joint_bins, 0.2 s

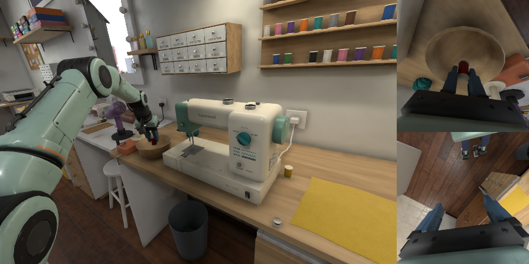R joints -35 0 -3 74 -22 109 24, 270 -170 452, 0 0 -100, 0 100 0, 94. L joints 87 35 10 62 2 41 -8, 46 810 76, 9 34 -93, -97 26 0, 26. Torso joints 288. Camera 183 -5 422, 10 92 -39, 99 -14 -9

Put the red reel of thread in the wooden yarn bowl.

128 128 128 128 128 128 128 255 129 133 131 129 124 122 130 3 128
